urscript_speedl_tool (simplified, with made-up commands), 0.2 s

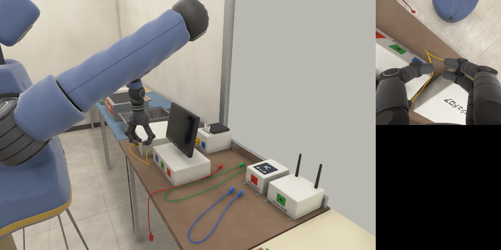R -235 535 1093, 0 100 0, -89 0 46, 18, tips 0 -21 159, 15 19 160, -15 19 160. Base. Camera 658, 0 37 93, 100 0 0

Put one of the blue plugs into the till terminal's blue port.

speedl(in_tool([0.037, -0.119, 0.004, 0.00, 0.00, -0.02]), a=5)
rq_move(225)
set_thumb([0.000, 0.000, 0.000])
set_index([0.000, 0.000, 0.000])
set_middle([0.000, 0.000, 0.000])
set_base([0.000, 0.000, 0.00])
